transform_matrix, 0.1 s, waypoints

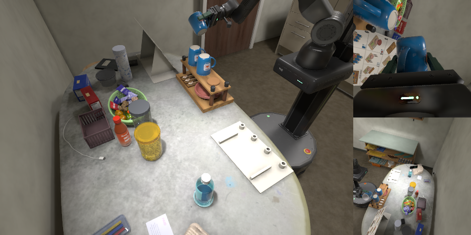R 512 -406 321, 98 7 -16, 10 53 84, 76. Base. Camera 1053 553 748, -25 -64 -73, -91 41 -5
matrix: -0.144 0.097 0.985 0.512 0.847 0.527 0.071 -0.406 -0.512 0.844 -0.158 0.321; gripper: 0.076
base: 0.000 0.000 0.000

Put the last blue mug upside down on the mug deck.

matrix: -0.131 0.146 0.981 0.500 0.981 0.164 0.107 -0.359 -0.145 0.976 -0.165 0.321; gripper: 0.066
